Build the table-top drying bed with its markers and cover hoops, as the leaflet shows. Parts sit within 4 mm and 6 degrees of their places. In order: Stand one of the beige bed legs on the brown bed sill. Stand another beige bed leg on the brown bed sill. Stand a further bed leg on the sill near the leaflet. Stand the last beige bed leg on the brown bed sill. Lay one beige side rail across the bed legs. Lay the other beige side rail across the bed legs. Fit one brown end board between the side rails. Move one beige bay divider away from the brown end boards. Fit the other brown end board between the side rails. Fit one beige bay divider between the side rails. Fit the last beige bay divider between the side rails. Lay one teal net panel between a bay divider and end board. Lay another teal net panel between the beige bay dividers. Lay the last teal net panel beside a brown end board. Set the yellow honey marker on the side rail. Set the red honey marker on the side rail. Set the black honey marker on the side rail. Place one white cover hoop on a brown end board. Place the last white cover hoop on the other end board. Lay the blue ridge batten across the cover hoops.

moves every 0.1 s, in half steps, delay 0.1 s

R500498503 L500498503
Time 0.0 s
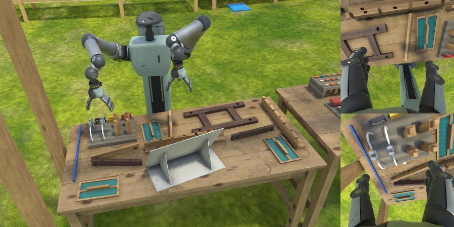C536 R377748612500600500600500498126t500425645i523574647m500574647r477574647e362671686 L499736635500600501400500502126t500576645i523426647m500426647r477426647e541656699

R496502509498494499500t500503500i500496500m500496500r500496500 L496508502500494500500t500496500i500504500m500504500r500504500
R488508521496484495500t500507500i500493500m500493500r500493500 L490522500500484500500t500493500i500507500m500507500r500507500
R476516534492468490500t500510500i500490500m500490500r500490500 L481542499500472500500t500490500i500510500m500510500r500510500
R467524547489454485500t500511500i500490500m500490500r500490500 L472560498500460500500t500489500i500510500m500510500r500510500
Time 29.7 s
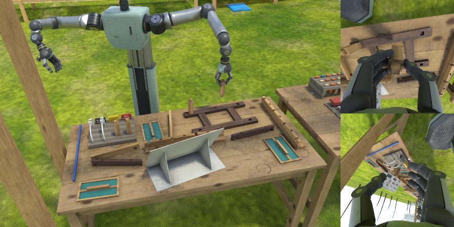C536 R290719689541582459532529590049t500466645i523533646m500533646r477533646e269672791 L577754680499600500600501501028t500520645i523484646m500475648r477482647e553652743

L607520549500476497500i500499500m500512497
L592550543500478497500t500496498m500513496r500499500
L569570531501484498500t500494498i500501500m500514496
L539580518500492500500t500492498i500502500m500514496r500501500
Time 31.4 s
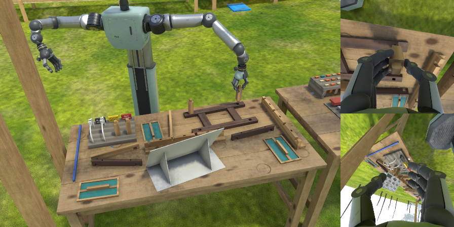C536 R290719689541582459531529590049t500466645i523533646m500533646r477533646e269672791 L606776693499600500597501524028t500521645i523484646m500476647r477482646e554663731

hold
hold
hold
L497510500501496498500
L494522498502492497500
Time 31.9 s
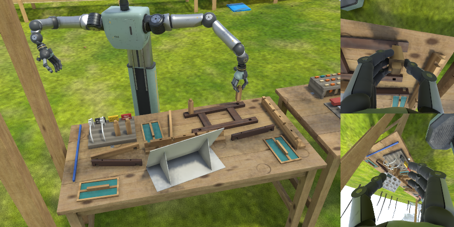C536 R290719689541582459531529590049t500466645i523533646m500533646r477533646e269672791 L606776693499600500597501524028t500521645i523484646m500476647r477482646e554663731

L495522497502494497500
L500518500
L500516503
L499518504
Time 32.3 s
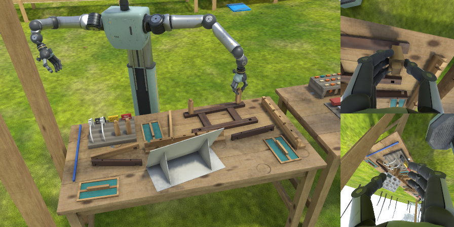C536 R290719689541582459531529590049t500466645i523533646m500533646r477533646e269672791 L605781692501600502596499528028t500521645i523484646m500476647r477482646e553665729

L498516503
L499514502
L499508502
hold
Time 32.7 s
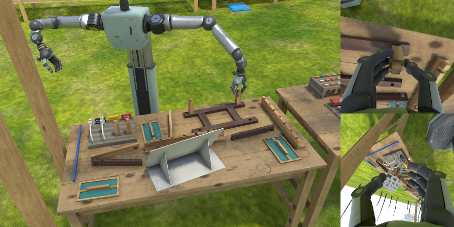C536 R290719689541582459531529590049t500466645i523533646m500533646r477533646e269672791 L605785692501600502596499528028t500521645i523484646m500476647r477482646e553667727

hold
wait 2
Lt500497499m500506498
Lt500499500m500501500r500499500
L499496502t500501500m500499500
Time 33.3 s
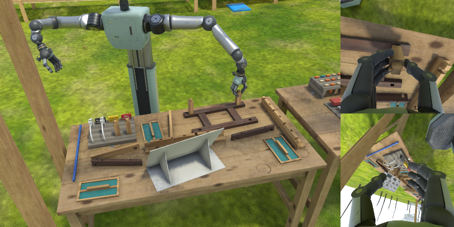C536 R290719689541582459531529590049t500466645i523533646m500533646r477533646e269672791 L605785692501600502596499528028t500521645i523484646m500476647r477482646e553667727

Li500499500
Lt500502500i500498500m500499500r500498500
Li500497500r500498500
Lt500505500i500493500m500496500r500493500
L499482502t500507499i500488500m500493499r500490500
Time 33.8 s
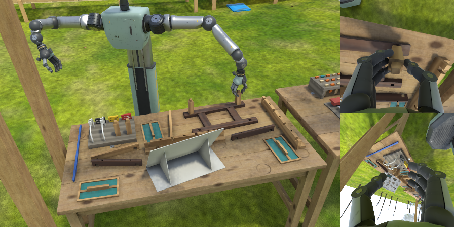C536 R290719689541582459531529590049t500466645i523533646m500533646r477533646e269672791 L605785692501600502596499528032t500523645i523483646m500473648r477480646e553667727

L499464502t500501500i500493501m500499499r500495501
L499448504t500502499i500493500m500499499r500495500e502484526
L498440503t500504500i500496501m500498500r500496500
L488446499500502500500t500508500i500494500m500494500r500494500
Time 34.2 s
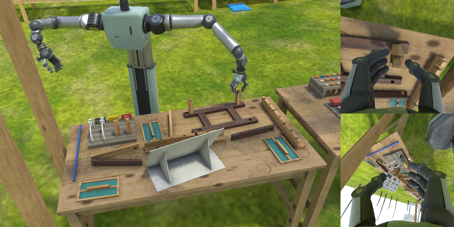C536 R290719689541582459531529590049t500466645i523533646m500533646r477533646e269672791 L605778692501600502596498528040t500527645i523473646m500470647r477473647e554664730

L476458493502506501500m500495500
L449478481502512501500m500498500
L420492471500520500500m500501500
L397498462499526502500
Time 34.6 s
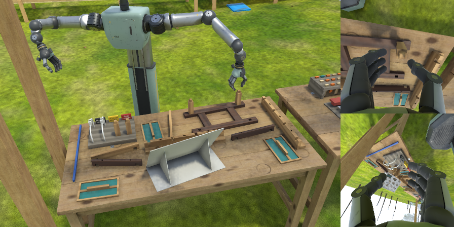C536 R290719689541582459532529590049t500466645i523533646m500533646r477533646e269672791 L600770690501600502597498523051t500534645i523468646m500465647r477468647e554660736

L387500459499528502500
L381500457499528502500m500501500e500500507
L382500459502530501500e501506496
L382500456502530501500e501512481
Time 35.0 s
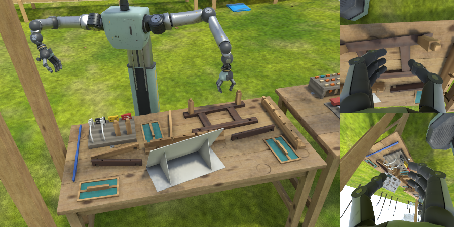C536 R290719689541582459532529590049t500466645i523533646m500533646r477533646e269672791 L576770681501600501600499503050t500534645i523467646m500466647r477467647e554657739

L383500454499530502500e501512474
L382500456499530502500e500518466
L383500457500528503500
L383500457502528501500
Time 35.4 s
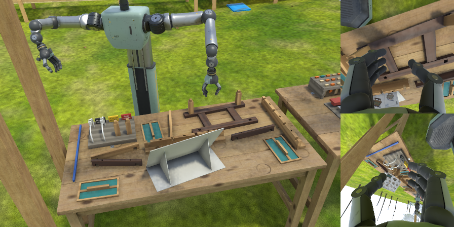C536 R290719689541582459531529590049t500466645i523533646m500533646r477533646e269672791 L550770671501600501598499480050t500534645i523467646m500467647r477467647e554660734

L383498457500530500500
L382500456499530502500
L382500456500530503500
L383500457502530501500
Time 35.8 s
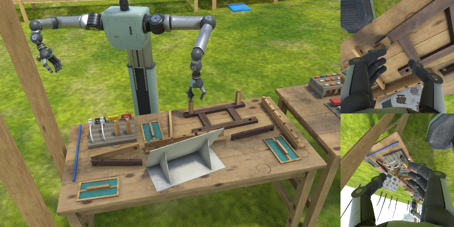C536 R290719689541582459532529590049t500466645i523533646m500533646r477533646e269672791 L524770661501600501591500459050t500534645i523467646m500467647r477467647e552666720

L382500456500530500500
L382500456499530502500
L383498457499528502500
L383498457500528500500e437528402
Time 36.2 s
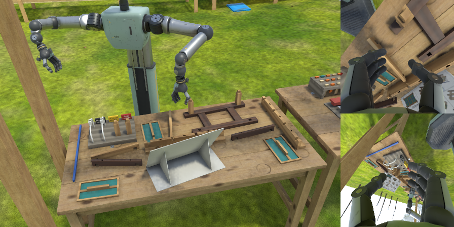C536 R290719689541582459532529590049t500466645i523533646m500533646r477533646e269672791 L498770652500600501579500439050t500534645i523467646m500467647r477467647e545676701

L380500455500530500500e424508395
L381498453500530500500e418488401
L382498456499530502500e407468403
L385500458499530502500e400458410
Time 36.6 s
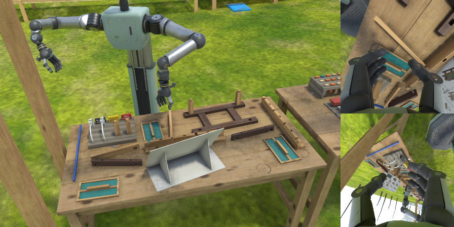C536 R290719689541582459532529590049t500466645i523533646m500533646r477533646e269672791 L472770642501600501564501423050t500534645i523467646m500467647r477467647e529678680

L386498457497530500500e393468420
L386496457500528500500e388484430
L385498455500528500500e381484440
L383498454499530502500e378482451
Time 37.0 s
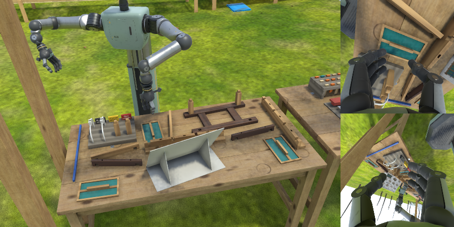C536 R289719689541582459532529590049t500466645i523533646m500533646r477533646e269673791 L447771632501600501546501411050t500534645i523467646m500467647r477467647e507671663

L386498457499530502500
L399500463499526502500
L416500470499522502500
L442498479499516502500
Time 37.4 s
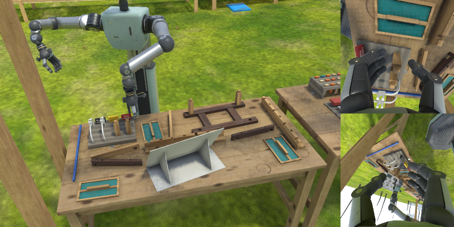C536 R289720689541582459532529590049t500466645i523533646m500533646r477533646e269673791 L422771623501600501526501403050t500534645i523467646m500467647r477467647e481669654

L465498487499510502500
L486498495
hold
hold
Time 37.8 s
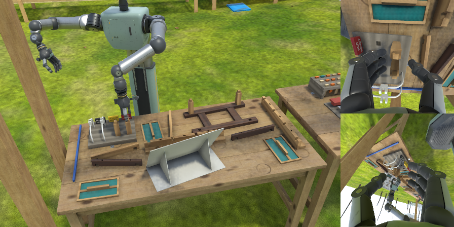C536 R289719689541582459532529590049t500466645i523533646m500533646r477533646e269673791 L413771619500600501517501402050t500534645i523467646m500467647r477467647e471670653

hold
hold
hold
hold
L506500502
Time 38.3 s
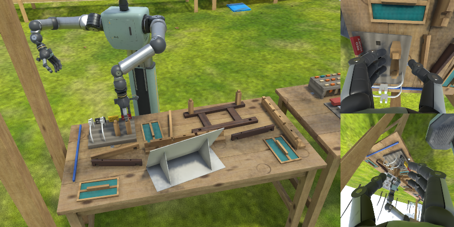C536 R289719689541582459532529590049t500466645i523533646m500533646r477533646e269673791 L413771619500600501517501402050t500534645i523467646m500467647r477467647e471670653

hold
hold
hold
L505516503
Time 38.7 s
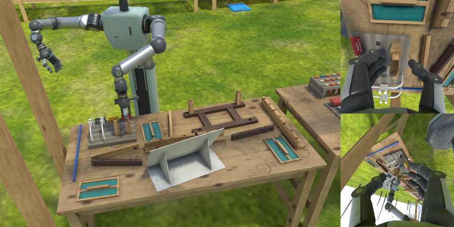C536 R289719689541582459532529590049t500466645i523533646m500533646r477533646e269673791 L413771619500600501517501402050t500534645i523467646m500467647r477467647e472670653

L505536506
L505546506
L504546505t500498500i500502500m500502500r500502500
L503540502t500495500i500505500m500506500r500505500
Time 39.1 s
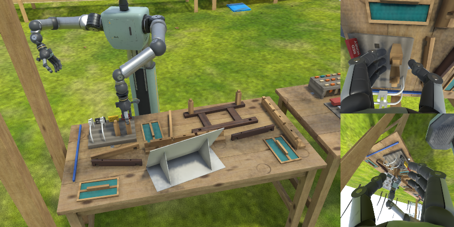C536 R289719689541582459532529590049t500466645i523533646m500533646r477533646e269673791 L414779620500600501517501402050t500534645i523467646m500467647r477467647e471673653

L503530502t500491500i500508500m500509500r500509500
L503514502t500489500i500511500m500511500r500511500
Li500507500m500507500r500507500
Lt500491498i500504499m500505499r500504499
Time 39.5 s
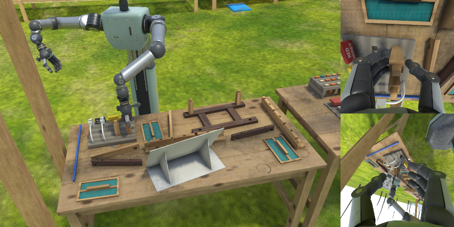C536 R289719689541582459532529590049t500466645i523533646m500533646r477533646e269673791 L414784620500600501518501402032t500526645i523476647m500476647r477477647e470678654

Lt500481493i500509497m500510497r500509497
Lt500472486i500514495m500517494r500515494
Lt500472486i500514495m500518493r500517494
Li500510497m500521493r500518494
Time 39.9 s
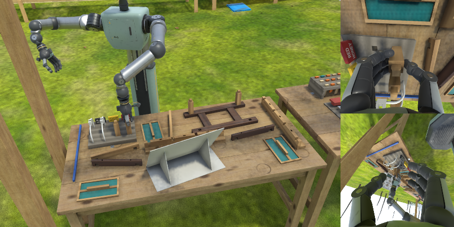C536 R289719689541582459532529590049t500466645i523533646m500533646r477533646e269673791 L414784620500600501517501402026t500520643i523487643m500476647r477478646e470678654

Lt500475489i500504499
L502498501497500500500t500476489
Lt500477490i500499501
hold
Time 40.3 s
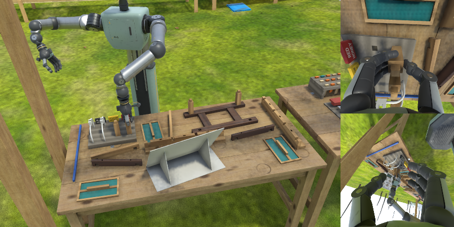C536 R289719689541582459532529590049t500466645i523533646m500533646r477533646e269673791 L414784620500600500517500402026t500519643i523493641m500476647r477478646e470678654

Lt500479491m500521494r500517495
L503494500t500480491i500498501m500520494r500516495
L502482501500500500500t500480492
L502470501t500481492m500519494
L503458502r500515495
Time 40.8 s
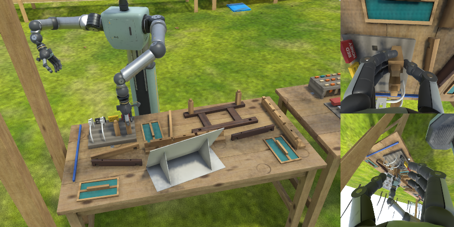C536 R289719689541582459532529590049t500466645i523533646m500533646r477533646e269673791 L414783620500600501517501402026t500520644i523492642m500476647r477478646e471677654

L505452503
L515444503500494500500t500482492i500499500m500518494
L532444503500488500500
L567460503500474500500e557464506
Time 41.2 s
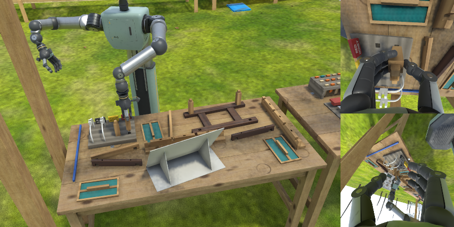C536 R289719689541582459532529590049t500466645i523533646m500533646r477533646e269673791 L415773620500600500519500402026t500520644i523491643m500476647r477478646e474671653

L600480504500462500500e580464512
L621494505500454500500
L627500507502450501500
L629504508502448501500
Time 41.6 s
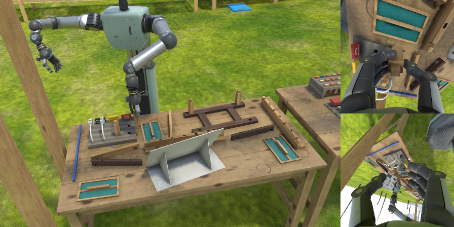C536 R289719689541581459531529590049t500466645i523533646m500533646r477533646e269672791 L433767620500600500543500410026t500520644i523490643m500476647r477478646e491665656

L626500506500450500500
L629500505501450498500
Re498498496 L627500507501450498500e577500547
L625500507500450500500e569498548
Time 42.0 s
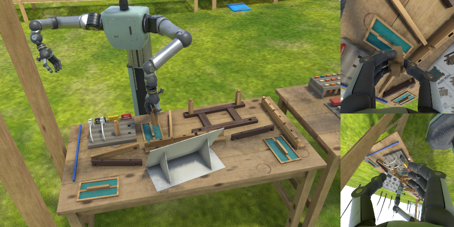C536 R289719689541582459532529590049t500466645i523533646m500533646r477533646e269672791 L461768621500600500574500433026t500520644i523490643m500476647r477478646e512667666

L627500507500448500500
L626500506500450500500
L629502505500450500500
L624498504500450500500
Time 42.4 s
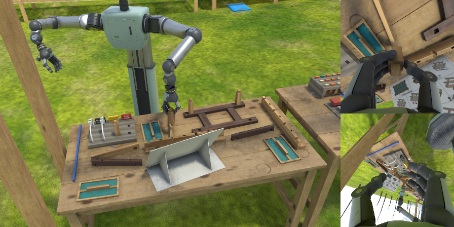C536 R289719689541582459532529590049t500466645i523533646m500533646r477533646e269672791 L489768622500600501594500466026t500520644i523490643m500476647r477478646e528668677

L626498506501448498500t500481493m500519494
L623500506501452498500
L615504507498454499500
L591516506498462499500
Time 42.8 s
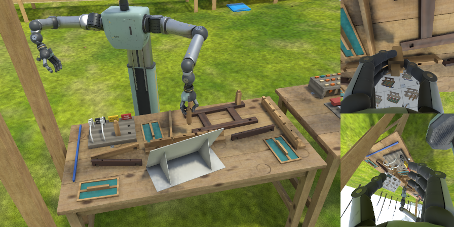C536 R290719689541582459532529590049t500466645i523533646m500533646r477533646e269672791 L516769622500600501600500503026t500520644i523490643m500476647r477478646e536669687

L564530503500476500500
L532532500500488500500t500483493
L509526501i500499501m500518494
L499514502t500484494r500514496
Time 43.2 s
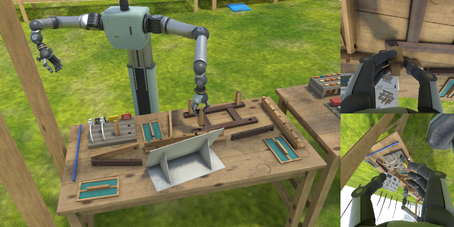C536 R290719689541582459531529590049t500466645i523533646m500533646r477533646e269672791 L531774623499600501597501523026t500520644i523490643m500476647r477478646e538672689

hold
L500498503498500499500
hold
hold
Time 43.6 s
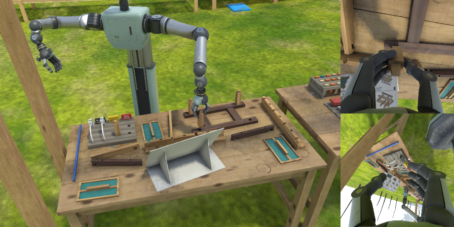C536 R290719689541582459532529590049t500466645i523533646m500533646r477533646e269672791 L531776623500600501597500524026t500520644i523489644m500476647r477478647e537672689

Lt500485495i500499500m500517495r500513496
Lt500486495
hold
Lm500516495r500512496
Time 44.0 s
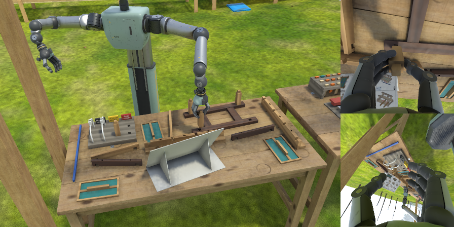C536 R290719689541582459532529590049t500466645i523533646m500533646r477533646e269672791 L531776623500600500597500524026t500521645i523488644m500477647r477479646e538672689

hold
L499496502
L497496500
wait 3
L496512502500504500500
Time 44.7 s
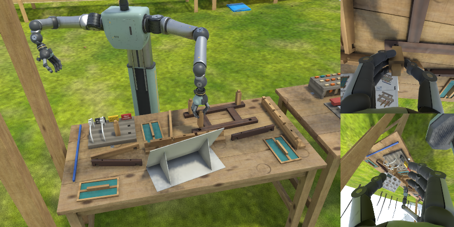C536 R290719689541582459532529590049t500466645i523533646m500533646r477533646e269672791 L530776623500600500597500524026t500521645i523488644m500477647r477479646e537672689

L493524503503506500500
L496526502
L497520500500502500500
L499518502
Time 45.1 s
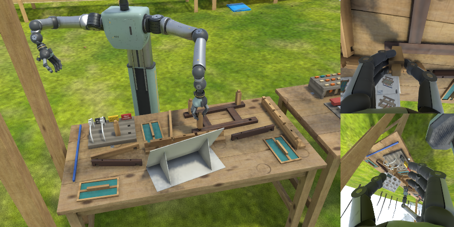C536 R290719689541582459532529590049t500466645i523533646m500533646r477533646e269672791 L530780623500600502598499521026t500521645i523488644m500477647r477479646e536674687

L500518503
L500518503
L499514502
L500508503
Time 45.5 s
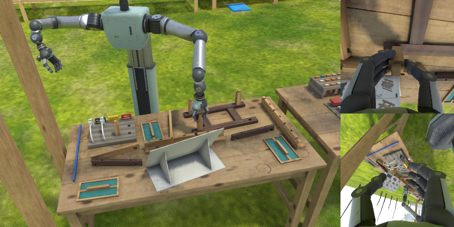C536 R290719689541582459531529590049t500466645i523533646m500533646r477533646e269672791 L530785623500600501598500521026t500521645i523488644m500477647r477479646e535675686

hold
hold
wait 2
Lt500493498m500508498r500506499
L499496502t500499500m500501500r500501500
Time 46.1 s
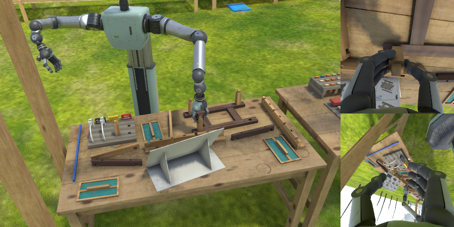C536 R290719689541582459532529590049t500466645i523533646m500533646r477533646e269672791 L530786623500600501598500521026t500521645i523488644m500477647r477479646e535676686

Lt500501500i500499500m500499500r500499500
hold
Lt500500499i500498500m500499499r500499499
Lt500501499i500498500
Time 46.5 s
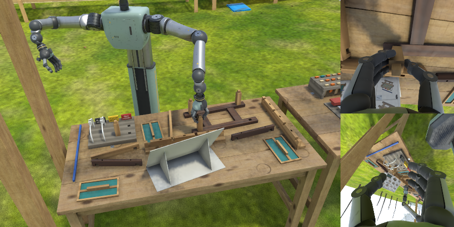C536 R290719689541582459532529590049t500466645i523533646m500533646r477533646e269672791 L529786623500600501598500521030t500523645i523488644m500475647r477477647e535676686

Lt500505500i500494501m500495500r500495500
L500482503t500508500i500489502m500495500r500493500
L500464503t500503500i500492502m500499500r500498500
L500448503t500504500i500491502m500498500r500497500
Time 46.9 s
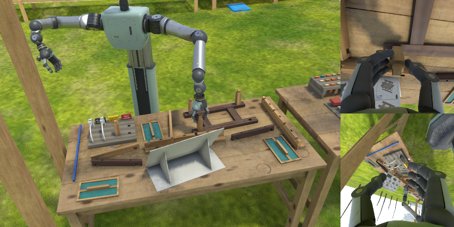C536 R290719689541582459532529590049t500466645i523533646m500533646r477533646e269672791 L529785623500600501598500521037t500526645i523482645m500472647r477473646e535675686

L499442502t500505500i500490501m500495500r500495500
L489446502500504500500t500506500i500490501e506478502
L477458501500508500500
L448474498500518500500m500499500
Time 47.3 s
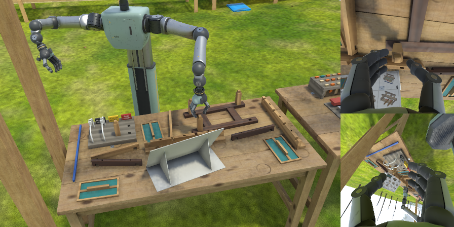C536 R290719690541582459531529590049t500466645i523533646m500533646r477533646e269672791 L529773623500600501598500519046t500531645i523471646m500468647r477468646e537671689

L418492498500528500500i500498500
L393500496500536500500
L381500495500540500500
Re500500497 L374498494500544500500e455494449
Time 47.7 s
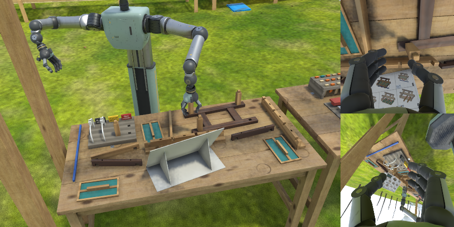C536 R290719689541582459532529590049t500466645i523533646m500533646r477533646e269672791 L513770622500600501600500501050t500534645i523467647m500467647r477467646e535670685

L376498496500542500500e449492447
L374498494500542500500e441496441
L376500496502542501500e434502444
L376500496500544503500e430500446
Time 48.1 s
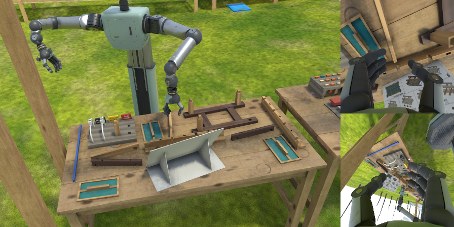C536 R289719689541582459532529590049t500466645i523533646m500533646r477533646e269672791 L485770620501600501595499469050t500534645i523467647m500467647r477467646e524669674

L376500496499544502500e424498449
L377498494499542502500
L379500495500542500500
L376498496500542500500
